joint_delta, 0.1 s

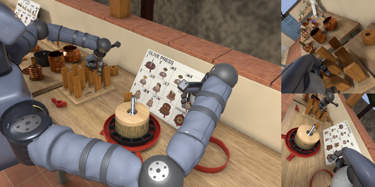R joints 95 61 -74 83 117 -85 -44, 540 -310 322, 0 0 -100, 34 94 0, 49, tips 15 3 125, 15 90 125, 6 44 75, -10 40 66, -22 39 60. L joints 97 49 -108 91 69 -105 136, 549 391 147, 1 1 -100, 11 -99 -1, 19, tips 15 -22 125, 15 -69 126, 7 -44 74, -10 -40 66, -21 -40 59. Torso joints 622. Base. Camera 4 -737 833, 50 66 -56, 81 -58 4

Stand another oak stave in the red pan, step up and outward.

Rt500500500i500500500m500500500r500500500l501500499 L490499500498496507504487t500490500i500508500m500500499r500500500l501500499 B500500500
